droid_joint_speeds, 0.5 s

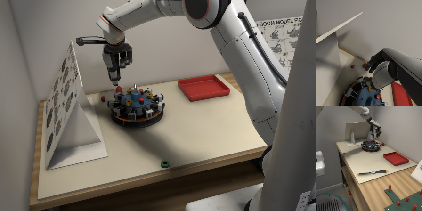R joints -23 37 76 -44 44 40, 788 244 136, 2 -3 -100, 99 -14 2, 24, tips 21 44 176, 34 89 178, 9 89 178, -14 57 94, -30 55 84. Torso joints 508. Base. Camera -248 370 628, 82 -24 -52, -29 -96 -2

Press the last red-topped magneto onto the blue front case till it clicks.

[0.12, 0.29, -0.32, 0.85, -0.30, -1.19, 0.82, 0.000, 0.000, 0.000, 0.000, 0.000, 0.000, 0.000, 0.000, 0.000, 0.000, 0.000, 0.000, 0.000, 0.000, 0.000, 0.000, 0.000, 0.000, 0.000]
